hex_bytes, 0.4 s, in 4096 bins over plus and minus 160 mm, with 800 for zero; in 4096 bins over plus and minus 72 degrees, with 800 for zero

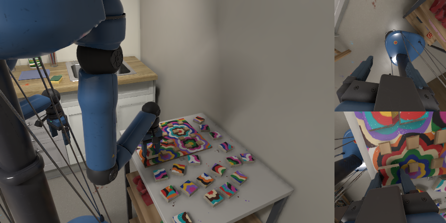R -47 677 802, 0 100 0, 90 0 43, 53. L -491 665 868, 0 100 0, 83 0 -56, 94. Base. Camera 1571, 2 49 87, 100 -5 0

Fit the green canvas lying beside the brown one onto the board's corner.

7FE7F68DB80080080047D800800800800800800000800800800
